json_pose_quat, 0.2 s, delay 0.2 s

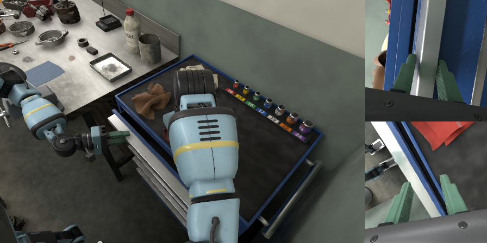R 532 -150 278, 2 10 -99, 96 -27 -1, 41. L 462 97 97, 90 -38 -23, -21 9 -97, 30. Base. Camera 298 -381 761, 44 45 -78, 73 -69 1
{"right": {"position": [0.532, -0.150, 0.278], "rotation": [0.036, -0.794, -0.605, -0.039], "gripper": 0.041}, "left": {"position": [0.462, 0.097, 0.097], "rotation": [0.342, -0.434, 0.653, -0.519], "gripper": 0.030}, "base": [0.000, 0.000, 0.000]}

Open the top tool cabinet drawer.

{"right": {"position": [0.530, -0.145, 0.281], "rotation": [0.033, -0.795, -0.605, -0.039]}, "left": {"position": [0.460, 0.101, 0.097], "rotation": [0.342, -0.434, 0.652, -0.520], "gripper": 0.000}, "base": [-0.001, 0.000, 0.002]}
